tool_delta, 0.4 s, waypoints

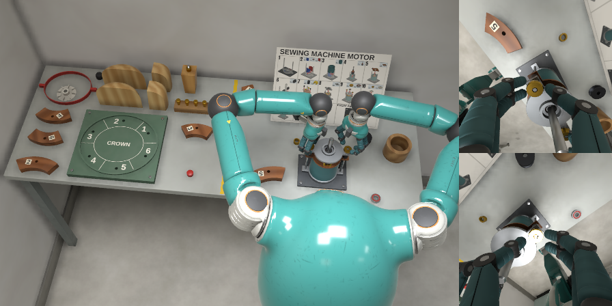R 391 1467 938, 0 100 0, 74 0 -67, 29, tips 0 -24 146, 12 22 146, -12 22 146. L 265 1489 952, 0 100 1, 63 -1 77, 29, tips 0 24 146, 12 -23 146, -12 -22 146. Base. Camera 1668, -1 85 53, 100 1 0

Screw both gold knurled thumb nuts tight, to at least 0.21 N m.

R500500516500500500501t500500499i500500500m500500500 L500500500501500397499t500500500i500500500m500500500 B500500500
